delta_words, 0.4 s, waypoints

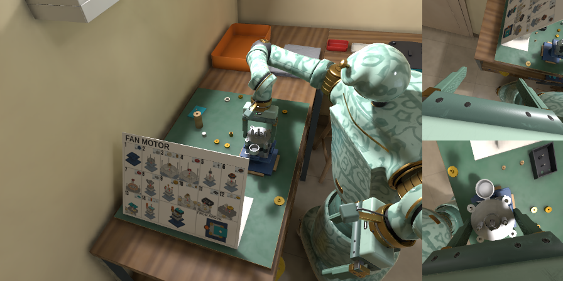R 89 757 737, -7 98 -19, -93 0 36, 88. L 184 593 259, -47 86 19, 37 -1 93, 110. Base. Camera 1728, -8 72 69, 99 11 0

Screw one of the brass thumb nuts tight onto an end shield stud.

R up 8 tipaway 0 open 5 L right 0 B500500500
